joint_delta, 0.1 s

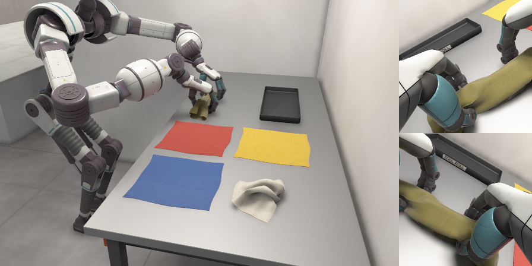R joints 86 49 -64 118 43 -69 59, 720 -105 882, 3 16 -99, 99 15 5, 31, tips 22 37 151, 30 86 154, 6 91 154. L joints 103 43 -84 116 41 -68 77, 725 34 884, 4 -17 -99, -99 10 -5, 40, tips 23 -30 152, 30 -92 154, 6 -90 154. Torso joints 404. Base. Camera 1040 -1446 1435, -22 87 -44, 97 24 0

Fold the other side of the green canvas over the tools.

R501499500498502498499485t501513497i499488498m500491498 L498500499500496502500485t500483496i500514497m500507499 B500500500
